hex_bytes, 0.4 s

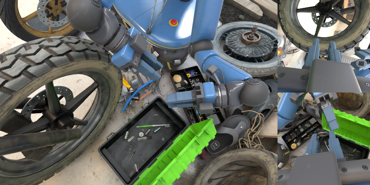R 69 418 239, 75 61 -26, -26 -9 -96, 24. L 130 504 184, -94 35 0, -34 -93 14, 22. Camera 949, 5 92 38, 100 -6 0

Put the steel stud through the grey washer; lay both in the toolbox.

7699438396EF741485FED8BB447AB4AA2859A28C56
